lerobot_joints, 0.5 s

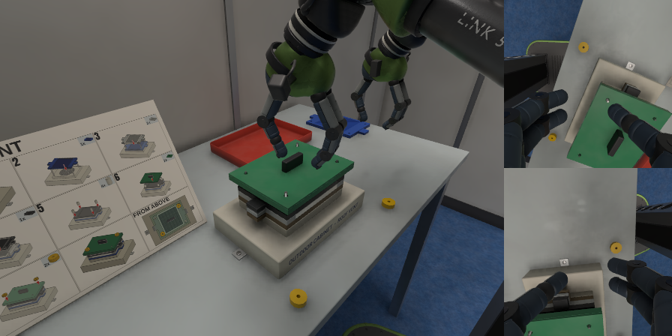R joints -20 -40 136 -25 -68 -136, 261 -196 199, -4 2 -100, -94 35 4, 43, tips 0 -30 145, 12 29 146, -12 30 147. L joints -25 -21 137 -13 -81 -160, 338 123 258, -6 1 -100, 100 -6 -6, 43, tips 0 30 145, 12 -30 147, -12 -29 147. Torso joints 845. Base. Camera 223 491 467, 40 -75 -53, -89 -45 -4
{"right_j1.pos": -20.3, "right_j2.pos": -40.0, "right_j3.pos": 136.2, "right_j4.pos": -25.3, "right_j5.pos": -68.0, "right_j6.pos": -135.5, "right_grip.pos": 34, "right_thumb_x.pos": 0.0, "right_thumb_y.pos": -30.5, "right_thumb_z.pos": 145.2, "right_index_x.pos": 11.5, "right_index_y.pos": 29.2, "right_index_z.pos": 146.4, "right_middle_x.pos": -11.5, "right_middle_y.pos": 29.5, "right_middle_z.pos": 146.5, "left_j1.pos": -25.4, "left_j2.pos": -21.5, "left_j3.pos": 136.6, "left_j4.pos": -13.2, "left_j5.pos": -81.1, "left_j6.pos": -160.2, "left_grip.pos": 34, "left_thumb_x.pos": 0.0, "left_thumb_y.pos": 30.2, "left_thumb_z.pos": 145.4, "left_index_x.pos": 11.5, "left_index_y.pos": -29.6, "left_index_z.pos": 146.6, "left_middle_x.pos": -11.5, "left_middle_y.pos": -29.3, "left_middle_z.pos": 146.6, "t1.pos": 845.0, "forward.pos": 0.0, "left.pos": 0.0, "turn_left.pos": 0.0}

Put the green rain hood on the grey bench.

{"right_j1.pos": -1.9, "right_j2.pos": -34.3, "right_j3.pos": 133.7, "right_j4.pos": -16.1, "right_j5.pos": -62.4, "right_j6.pos": -154.9, "right_grip.pos": 34, "right_thumb_x.pos": 0.0, "right_thumb_y.pos": -31.1, "right_thumb_z.pos": 145.3, "right_index_x.pos": 11.5, "right_index_y.pos": 30.2, "right_index_z.pos": 146.3, "right_middle_x.pos": -11.5, "right_middle_y.pos": 30.5, "right_middle_z.pos": 146.4, "left_j1.pos": -38.7, "left_j2.pos": -3.4, "left_j3.pos": 121.2, "left_j4.pos": -11.1, "left_j5.pos": -84.3, "left_j6.pos": -162.8, "left_grip.pos": 34, "left_thumb_x.pos": 0.0, "left_thumb_y.pos": 29.8, "left_thumb_z.pos": 145.4, "left_index_x.pos": 11.5, "left_index_y.pos": -29.8, "left_index_z.pos": 146.8, "left_middle_x.pos": -11.5, "left_middle_y.pos": -29.3, "left_middle_z.pos": 147.0, "t1.pos": 845.0, "forward.pos": 0.0, "left.pos": 0.2, "turn_left.pos": 0.0}
